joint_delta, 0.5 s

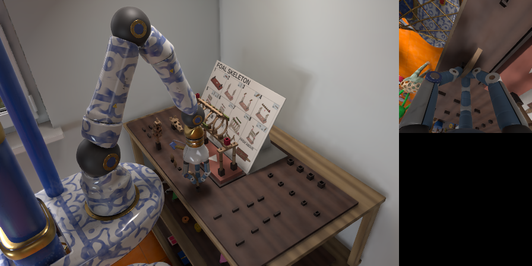R joints -13 25 -17 138 12 21 -7, 355 -26 64, -4 -5 -100, 99 -13 -4, 3, tips 0 -14 147, 6 4 145, -5 4 145. Torso joints 509. Base. Camera -118 -703 833, 48 66 -57, 78 -62 -6

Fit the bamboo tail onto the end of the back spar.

R373335442468397694656502t500519490i483490487m518489486 B500500500
